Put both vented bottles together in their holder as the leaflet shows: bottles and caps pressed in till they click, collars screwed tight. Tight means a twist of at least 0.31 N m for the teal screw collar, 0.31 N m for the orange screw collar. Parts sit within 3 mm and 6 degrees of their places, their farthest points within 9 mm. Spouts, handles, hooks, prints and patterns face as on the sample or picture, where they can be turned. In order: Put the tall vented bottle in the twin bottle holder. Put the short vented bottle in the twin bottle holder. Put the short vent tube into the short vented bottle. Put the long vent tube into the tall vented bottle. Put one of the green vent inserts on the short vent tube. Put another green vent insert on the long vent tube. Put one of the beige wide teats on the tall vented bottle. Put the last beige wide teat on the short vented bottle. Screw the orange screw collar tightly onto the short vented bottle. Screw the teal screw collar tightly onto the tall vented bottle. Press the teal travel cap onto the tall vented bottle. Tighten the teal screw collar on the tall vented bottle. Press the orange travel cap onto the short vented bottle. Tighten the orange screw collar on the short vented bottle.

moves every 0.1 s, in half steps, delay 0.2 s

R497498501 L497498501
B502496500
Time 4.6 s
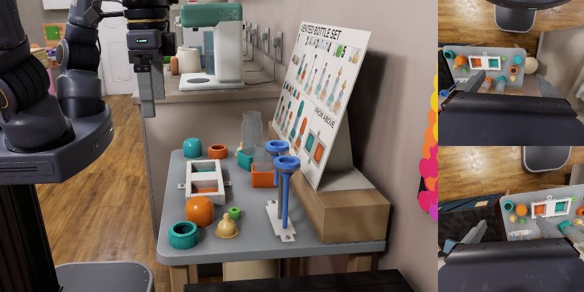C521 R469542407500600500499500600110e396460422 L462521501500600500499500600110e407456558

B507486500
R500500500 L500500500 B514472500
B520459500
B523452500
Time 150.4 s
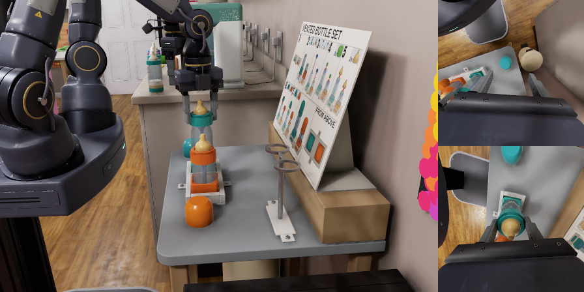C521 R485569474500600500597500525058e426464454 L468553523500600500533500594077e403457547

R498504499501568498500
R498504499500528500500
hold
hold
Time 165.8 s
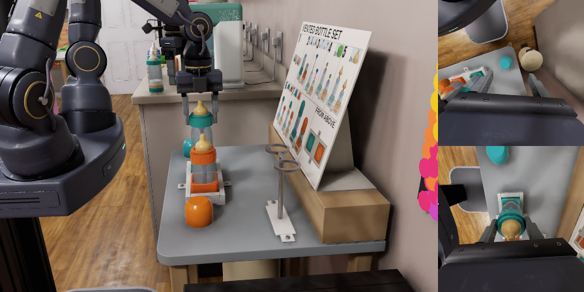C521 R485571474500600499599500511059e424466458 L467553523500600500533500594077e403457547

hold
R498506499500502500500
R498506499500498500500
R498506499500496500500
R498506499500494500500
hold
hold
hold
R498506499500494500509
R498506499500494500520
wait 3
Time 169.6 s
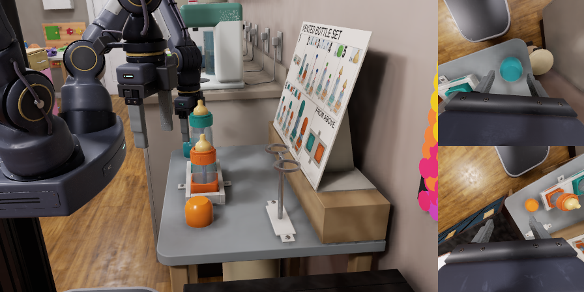C521 R469553398500600501534499594078e401458385 L475594514500600500533500594071e446474554

R499498502500500500500
L498500499
L498502499
L498514499
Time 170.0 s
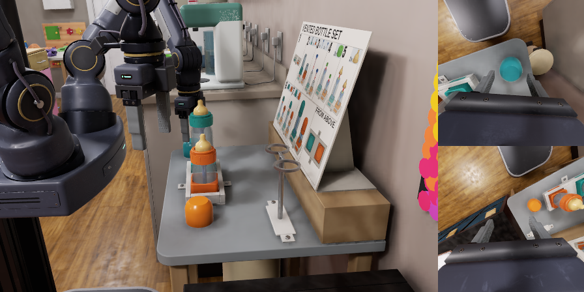C521 R469553397500600500533500594078e401458384 L475594514500600500533500594071e446474554

L499528502
L499546502
L498556499500500500497
L498544499500500500496
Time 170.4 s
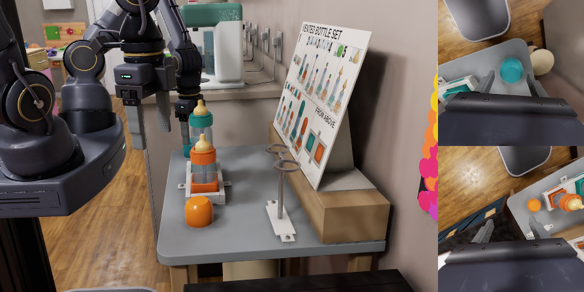C521 R469553397500600500533500594078e401458384 L475597514500600500533500594071e449476553

L497528501
hold
hold
L498500499500500500497
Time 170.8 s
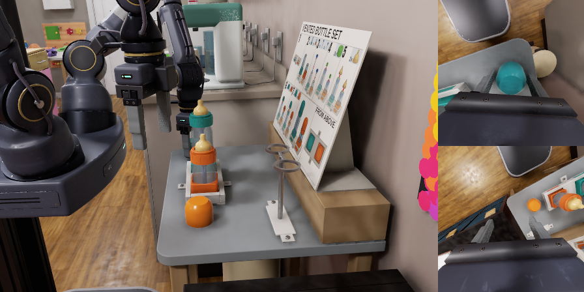C521 R469553397500600500533500594078e401458384 L475606514500600500533500594071e456482551

L498500499
L498500499500500500497
L499498502
L497498501500500500497
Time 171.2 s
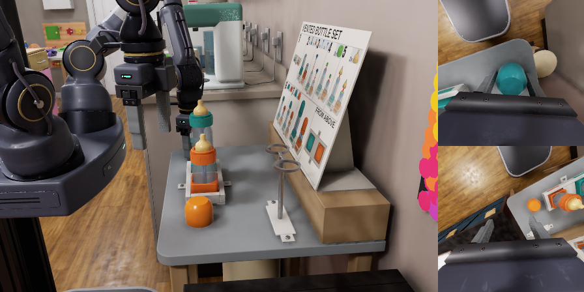C521 R469553397500600500533500594078e401458384 L475607514500600500533500594064e457482551

Le499504506
hold
L500500500500500500497
hold
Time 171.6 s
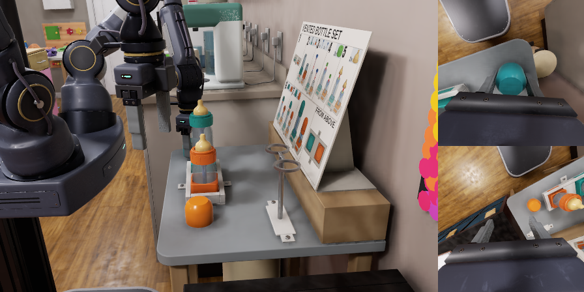C521 R469553397500600500533500594078e401458384 L475607514500600500533500594058e457482552

hold
L497500501
hold
L497490501
L498472499
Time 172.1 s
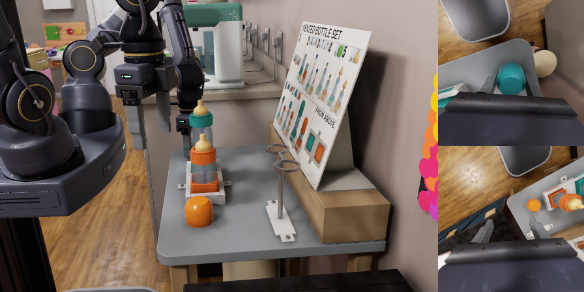C521 R469553397500600500533500594078e401458384 L475607514500600500533500594056e457482552

L499446497
L501420494
L502402487
L504394479
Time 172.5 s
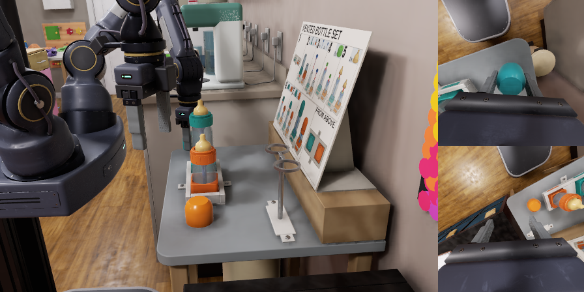C521 R469553397500600500533500594078e401458384 L475599514500600500533500594056e452479553

L505398471
L510398462
L511404452
L515410443e485488486
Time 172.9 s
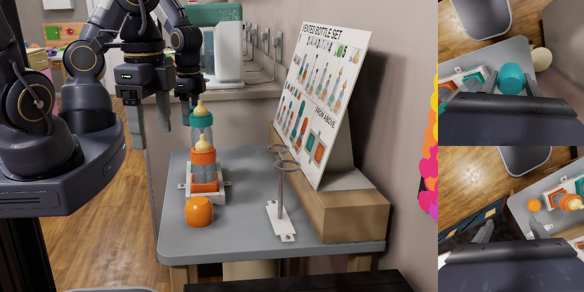C521 R469553397500600500533500594078e401458384 L476578509500600500533500594056e437468553

L518414433e502494483
L518424428e518498478
L520432420e530500471
L520440416e541506467
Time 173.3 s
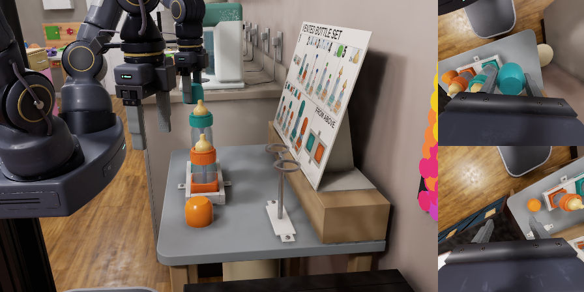C521 R469553397500600500533500594078e401458384 L479559496500600500533500594056e433465549

L518456420
L515482434
L512506454
L505524476
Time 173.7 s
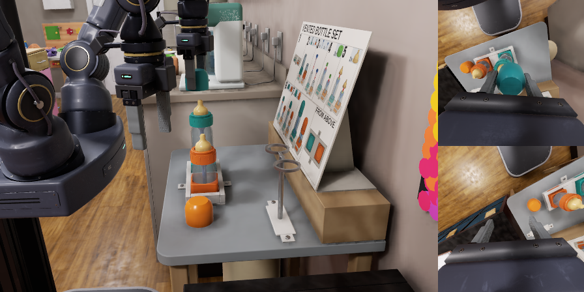C521 R469553397500600500533500594078e401458384 L483548479499600500533500594056e441466542

L500526491
L499514497
hold
L499500502
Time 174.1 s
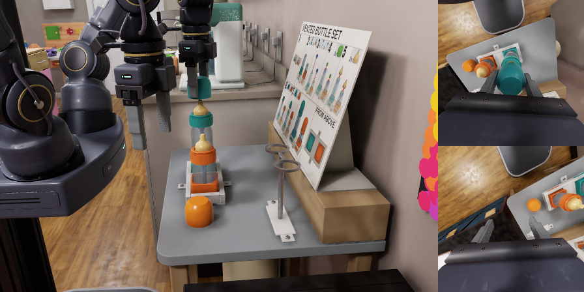C521 R469553397500600500533500594078e401458384 L485552474499600500533500594056e447468538

hold
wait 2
L497518501502500505500
L499536502504500513500
L500540500506500519500
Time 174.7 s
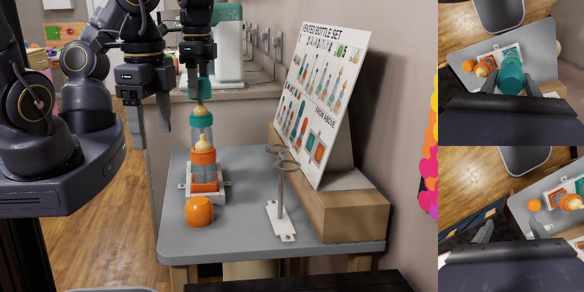C521 R469553397500600500533500594078e401458384 L485553474499600500533500594056e447468538

L501532498505500516500
L498524499504500511500
L497514501501498503496
L497506501503486499509
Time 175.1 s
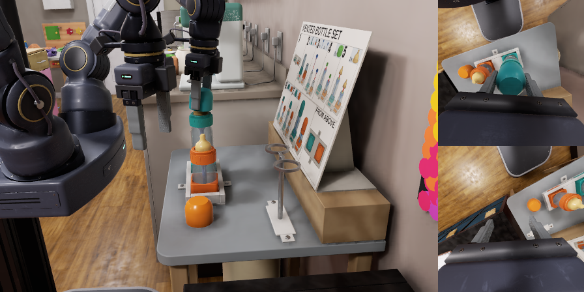C521 R469553397500600500533500594078e401458384 L485560474488599504533500594057e455473534

L496504503504474497500
L497504501503468495509
L495502502500468491500
L495500502495474484500e477484511
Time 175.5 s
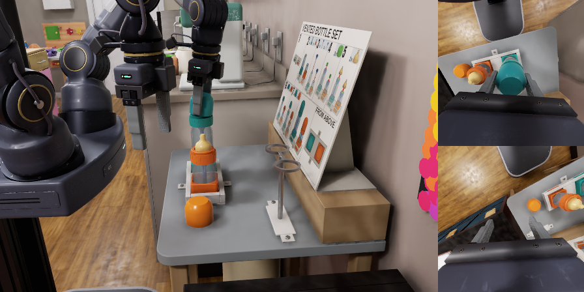C521 R469553397500600500533500594078e401458384 L485562474487599505524499597058e456473533

L495500502493480479509
L496500500495488484500
hold
hold
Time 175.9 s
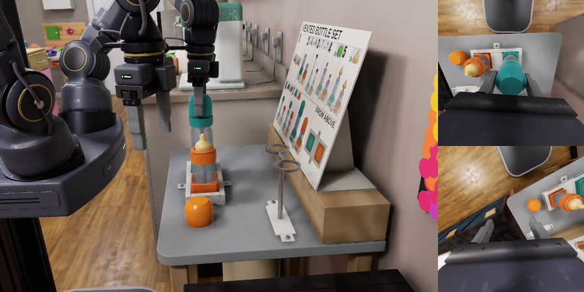C521 R469553397500600500533500594078e401458384 L485563474497600500504500600058e451470535

hold
hold
L499502502500500500490
L499506502
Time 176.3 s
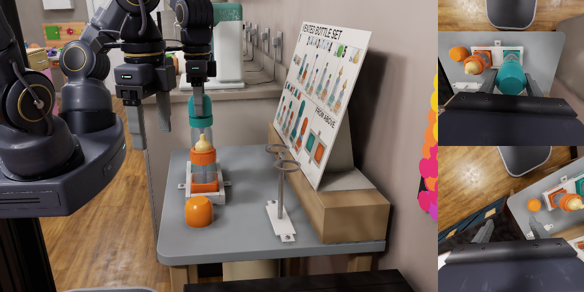C521 R469553397500600500533500594078e401458384 L485563474500600499502501600059e450469535

L499508502
L497508501
L497512501
L497520501
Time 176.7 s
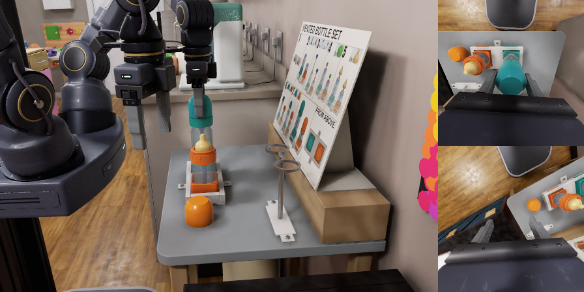C521 R469553397500600500533500594078e401458384 L485564474500600499502501600058e450469535

L497524501
L497530501
L497532501
hold
